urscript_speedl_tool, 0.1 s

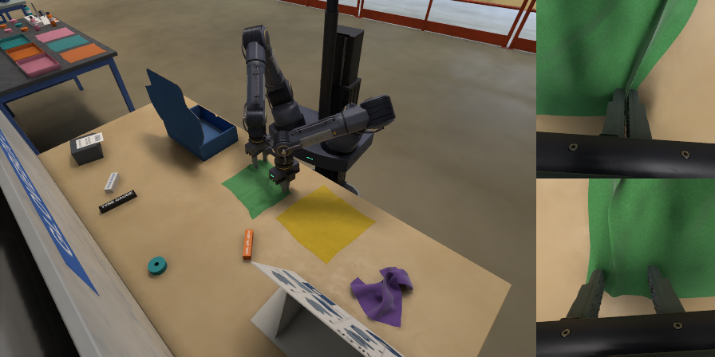R -86 857 971, 0 100 1, -71 1 -71, 46. L 12 862 815, 0 100 0, 80 0 60, 2. Base. Camera 1675, -4 70 71, 100 6 0

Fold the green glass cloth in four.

speedl(in_tool([0.001, 0.000, 0.012, 0.00, 0.00, 0.00]), a=5) # right
rq_move(149) # right
speedl(in_tool([0.000, 0.000, 0.000, 0.00, 0.00, 0.00]), a=5) # left
rq_move(248) # left
set_base([0.000, 0.000, 0.00])
